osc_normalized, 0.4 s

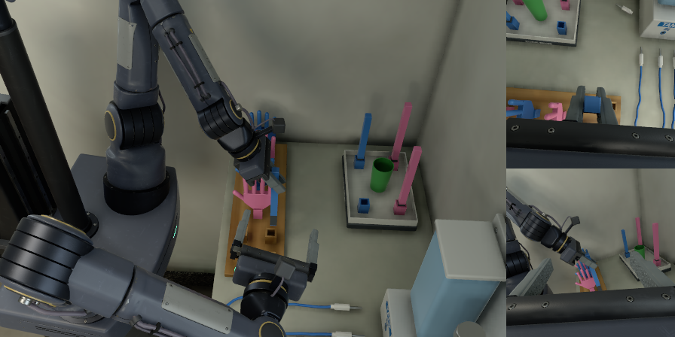R 448 -98 368, -2 100 -7, 98 0 -21, 110. L 413 130 223, 54 8 -84, 14 -99 0, 15. Base. Camera 518 -654 1112, -14 67 -73, 98 20 -1

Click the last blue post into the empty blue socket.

[0.000, 0.000, 0.000, 0.000, 0.000, 0.000, -1.00, 0.368, 0.258, 0.117, 0.000, 0.000, 0.000, 1.00, 0.000, 0.000, 0.000]
